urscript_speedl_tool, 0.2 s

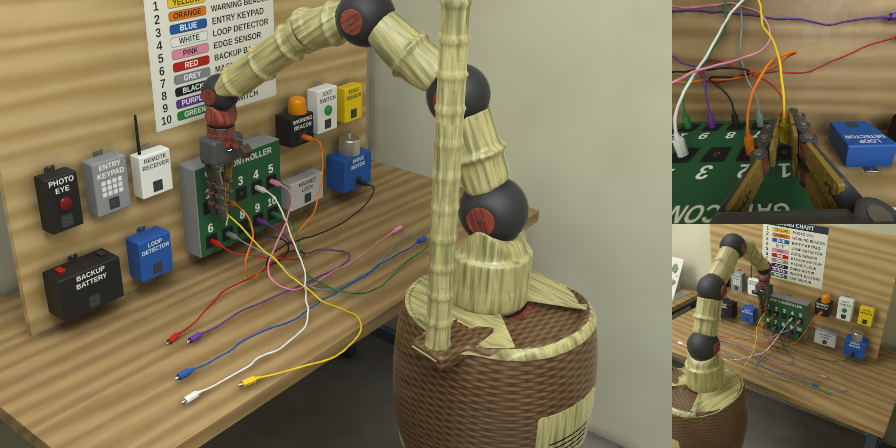R -265 793 1749, -5 100 4, -64 0 -77, 12. Base. Camera 1733, 0 43 90, 100 0 0

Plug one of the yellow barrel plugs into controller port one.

speedl(in_tool([-0.007, -0.002, 0.002, 0.00, 0.00, 0.00]), a=5)
rq_move(254)
set_base([0.000, 0.000, 0.00])
